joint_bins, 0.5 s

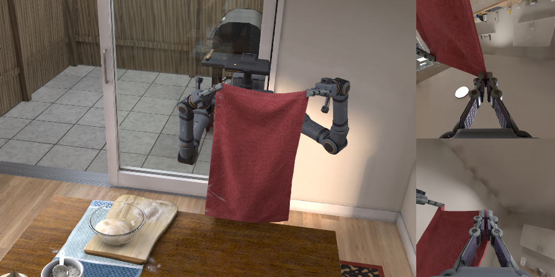R joints 51 6 115 72 -44 140, 530 -82 712, 44 66 61, 62 -71 34, 2. L joints 69 50 104 87 -68 -7, 526 265 722, 77 -63 10, 62 77 14, 2. Torso joints 664. Camera 2259 110 1376, -88 -12 -46, -15 99 4

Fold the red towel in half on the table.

119 138 132 135 128 145 0 114 142 125 153 136 115 0 128
